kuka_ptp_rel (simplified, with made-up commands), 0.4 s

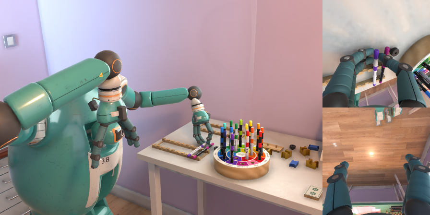R joints 108 78 -60 129 122 -99 0, 303 -189 334, 0 0 -100, 18 98 -1, 126, tips 0 -75 146, 12 74 147, -12 74 147. L joints -18 54 36 97 81 -84 148, 275 578 26, 33 -25 -91, 91 -18 38, 8, tips 0 12 145, 12 -12 147, -12 -13 146. Torso joints 476. Base. Camera 829 -924 764, -44 84 -33, 89 45 -5

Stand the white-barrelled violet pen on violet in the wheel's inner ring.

L: PTP_REL {A1 -0.44, A2 2.40, A3 4.95, A4 4.11, A5 3.56, A6 -2.62, A7 0.01}
L: GRIP(0.0)
L: SET_index({index_x 0.0, index_y 1.1, index_z -0.6})
L: SET_middle({middle_x 0.0, middle_y 1.2, middle_z -0.5})
